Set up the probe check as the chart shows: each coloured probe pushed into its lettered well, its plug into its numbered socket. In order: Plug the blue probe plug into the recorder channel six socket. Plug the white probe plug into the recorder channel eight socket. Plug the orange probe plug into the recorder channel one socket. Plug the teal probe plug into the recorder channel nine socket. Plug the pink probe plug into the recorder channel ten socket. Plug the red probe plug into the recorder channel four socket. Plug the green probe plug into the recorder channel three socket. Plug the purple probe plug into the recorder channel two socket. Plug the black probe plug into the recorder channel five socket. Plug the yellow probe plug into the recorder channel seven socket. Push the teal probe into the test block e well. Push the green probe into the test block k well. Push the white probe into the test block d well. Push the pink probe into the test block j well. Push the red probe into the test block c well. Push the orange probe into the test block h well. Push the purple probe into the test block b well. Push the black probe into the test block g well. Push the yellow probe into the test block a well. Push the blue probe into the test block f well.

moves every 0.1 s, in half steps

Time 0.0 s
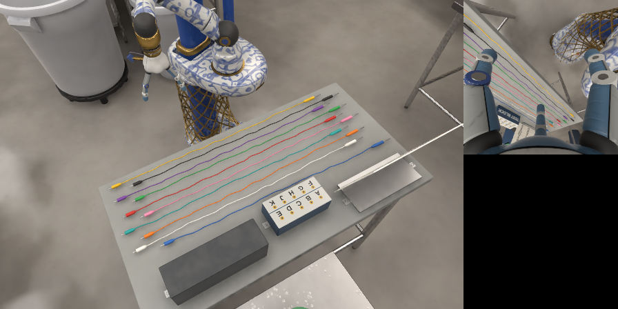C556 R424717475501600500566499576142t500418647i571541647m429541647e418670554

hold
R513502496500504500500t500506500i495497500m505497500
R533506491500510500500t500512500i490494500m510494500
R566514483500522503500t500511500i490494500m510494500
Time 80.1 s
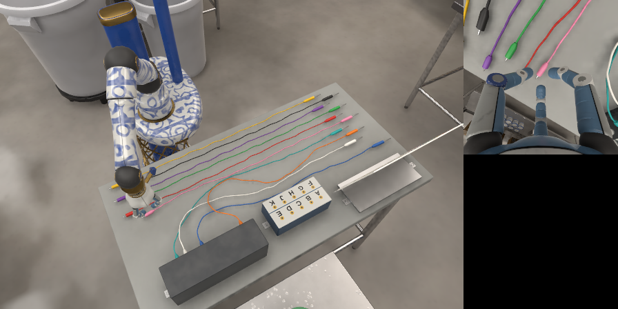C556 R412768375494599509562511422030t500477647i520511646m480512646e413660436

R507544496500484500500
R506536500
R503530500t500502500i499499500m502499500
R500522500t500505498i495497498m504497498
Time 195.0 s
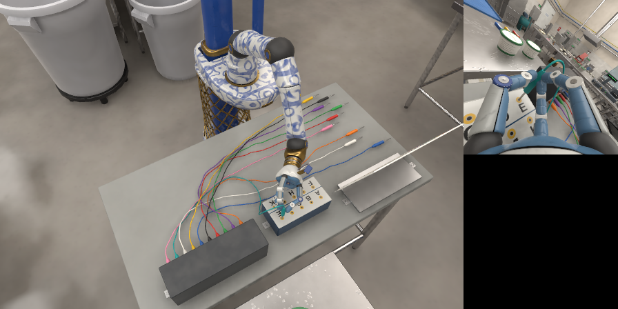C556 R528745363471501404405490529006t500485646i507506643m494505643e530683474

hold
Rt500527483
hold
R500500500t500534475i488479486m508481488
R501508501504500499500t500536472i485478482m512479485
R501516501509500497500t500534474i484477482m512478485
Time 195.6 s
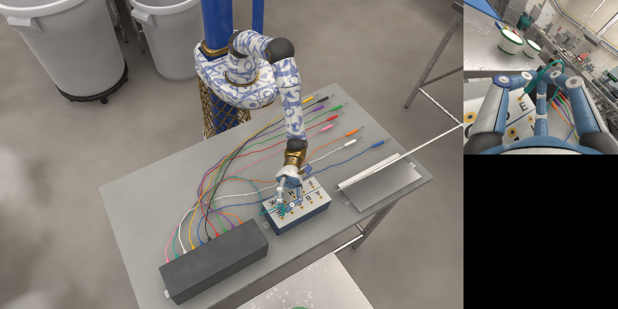C556 R528745363471502404405490529005t500485646i507506644m494505643e530683474

R500518500516500496500t500532476
R500520500524500494500i485476482
R500516500529500493500
R499518501527500491500
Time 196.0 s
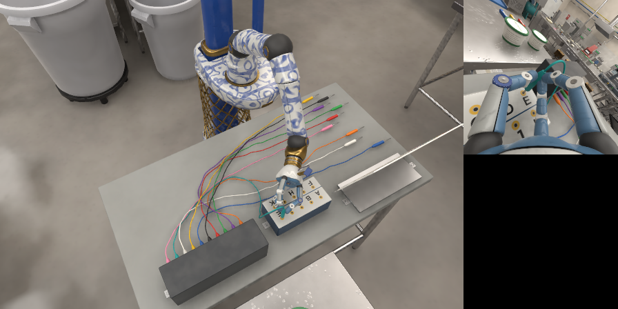C556 R528748363471516406404490527005t500486645i507506643m495506643e528679475

R500524500519500494500m510477485e485492498
R500532500
R499532499
R500528500t500525484i486482487m509482488
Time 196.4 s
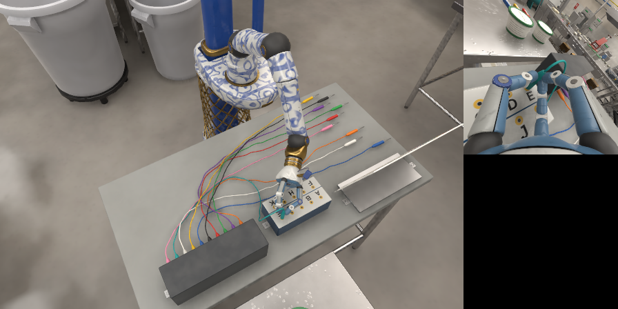C556 R529752364472524407404491527005t500486645i507506644m495506644e527679474

R499520499506500500500t500509496i496494497m503494497
R500512500t500499500i501500500m499500500
R499508499t500498500i501500500m498500500
R497500497504500499500t500498500i500500499m497501500
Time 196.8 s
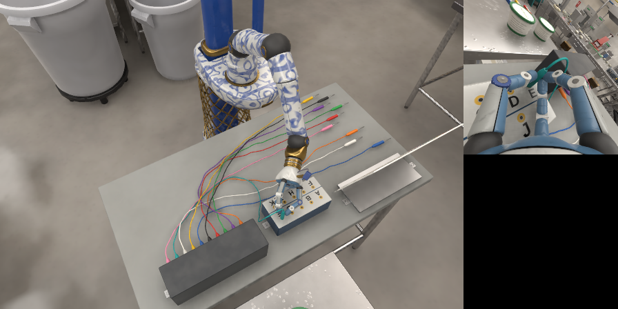C556 R529753364472525407404490527009t500484645i510508644m495506644e527679474

R497492497t500498500i501500499m497502500
R497488497t500497500i503501500m496502501
Ri504501500
Rt500498499m498501500
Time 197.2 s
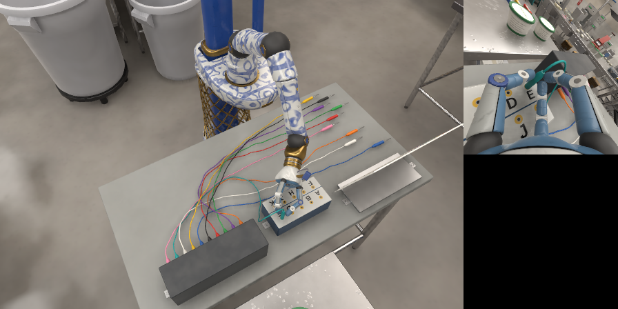C556 R528752363472527408404490526015t500480645i511509644m491508644e526678475

R500498500i501500500
hold
Rt500500501i502501501m497502501
Ri504501502m494502502
R501496504i505501502m493502502
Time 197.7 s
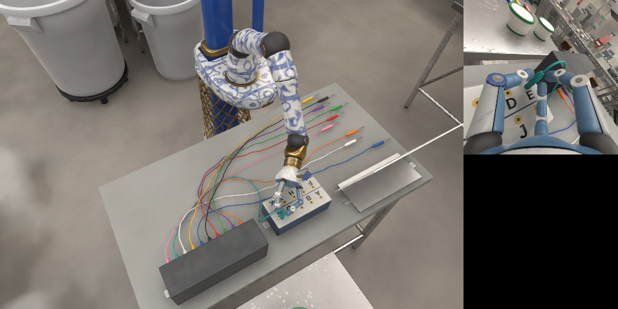C556 R528752363472527408404490526019t500479645i514510644m488510644e526678475

R506480521503502497500t500499501i505501502m494501502
R515462543506504495500m496501501
R531456575513508488500
R546462597522514482500t500498501i502501501m497501501
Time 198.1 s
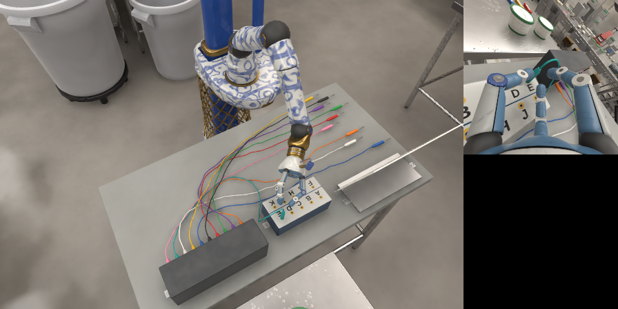C556 R532746372471532410404494528026t500479646i518510646m482511646e526670482

R558478610528516477500
R564494613531518474500t500499500e492454553
R565502614532520473500
R566502616532520473500
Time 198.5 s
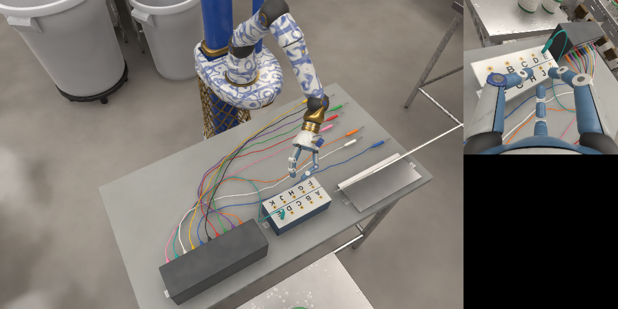C556 R543744393469551420407503537029t500477647i519511647m480512647e525659494

R568502617534520472500
R566504616534520472500
R565506614534520472500
R564508616532520473500
